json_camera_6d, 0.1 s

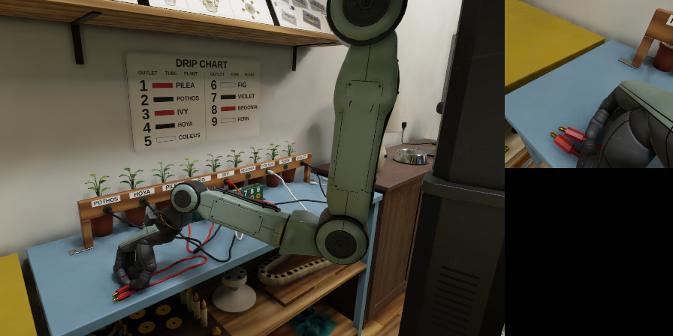R -286 284 742, -12 98 -13, -86 -3 51, 0, tips 22 45 128, 25 64 131, 8 53 77, -13 50 69. Base. Camera 1263, 1 -96 -28
{"arm": {"position": [-0.286, 0.284, 0.742], "rotation": [-0.501, -0.177, -0.847, -0.857, -0.034, 0.514], "gripper": 0.000, "thumb": [0.022, 0.045, 0.128], "index": [0.025, 0.064, 0.131], "middle": [0.008, 0.053, 0.077], "ring": [-0.013, 0.050, 0.069]}, "base": [0.000, 0.000, 0.000]}

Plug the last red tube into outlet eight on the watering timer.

{"arm": {"position": [-0.296, 0.281, 0.747], "rotation": [-0.501, -0.177, -0.847, -0.857, -0.033, 0.514], "gripper": 0.000, "thumb": [0.024, 0.060, 0.120], "index": [0.028, 0.050, 0.122], "middle": [0.008, 0.054, 0.076], "ring": [-0.013, 0.050, 0.068]}, "base": [0.000, 0.000, 0.000]}
